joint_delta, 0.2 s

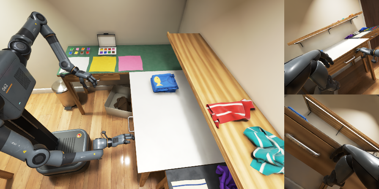R joints 24 23 -44 40 -113 -34 166, 672 -179 709, 71 6 -70, 70 -2 71, 56, tips 17 10 124, 27 83 125, 6 83 124, -13 41 67. L joints 52 103 -103 139 -46 -30 140, 418 179 942, 27 -32 -91, -93 17 -33, 56, tips 17 -10 124, 27 -83 125, 6 -83 124, -13 -40 67. Torso joints 682. Base. Camera 656 -577 1721, 14 62 -77, 99 -15 5

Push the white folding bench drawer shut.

R519492493471494503518502t500499500i500500500m500503500r500500500 L501498500498503501499500t500500500i500500500m500500500r500500499 B500500500
